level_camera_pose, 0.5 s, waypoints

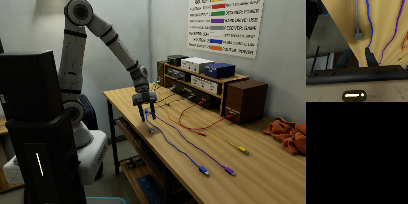R -33 421 889, 19 82 -54, 95 -1 32, 42. Base. Camera 491, -1 36 93, 100 3 0
R492605472519582446595499532042 B500500500

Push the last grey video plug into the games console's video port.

R493619473520582446594499534037
